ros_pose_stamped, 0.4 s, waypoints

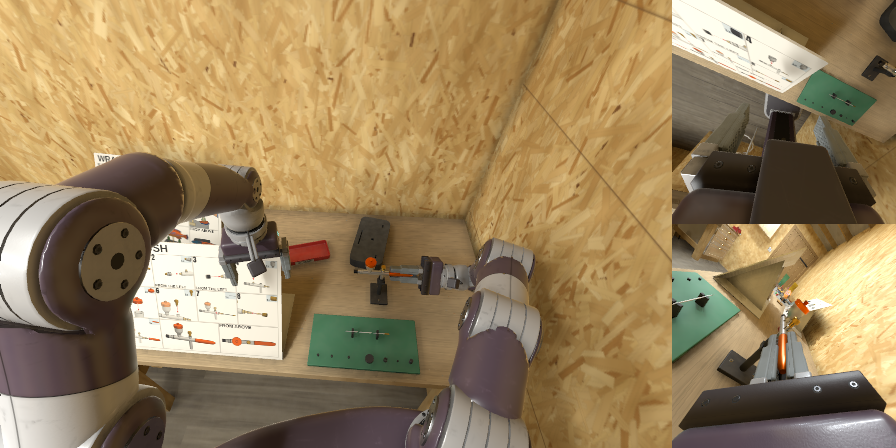R 481 -257 107, 25 97 0, 54 -14 83, 12. L 408 71 291, 0 0 -100, 0 -100 0, 94. Base. Camera 23 -16 813, 68 -12 -72, -17 -99 0
right_pose: {position: {x: 0.4811, y: -0.2569, z: 0.1071}, orientation: {x: -0.288, y: -0.644, z: -0.698, w: 0.120}}
right_gripper: {position: 0.0124}
left_pose: {position: {x: 0.4078, y: 0.0713, z: 0.2907}, orientation: {x: -1.000, y: 0.000, z: 0.001, w: 0.001}}
left_gripper: {position: 0.0940}
base: {forward: 0.0000, left: 0.0000, turn_left: 0.000}

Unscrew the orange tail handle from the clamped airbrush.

right_pose: {position: {x: 0.4808, y: -0.2578, z: 0.1100}, orientation: {x: 0.006, y: -0.708, z: -0.683, w: -0.182}}
right_gripper: {position: 0.0061}
left_pose: {position: {x: 0.4073, y: 0.0714, z: 0.2909}, orientation: {x: -1.000, y: 0.000, z: 0.001, w: 0.000}}
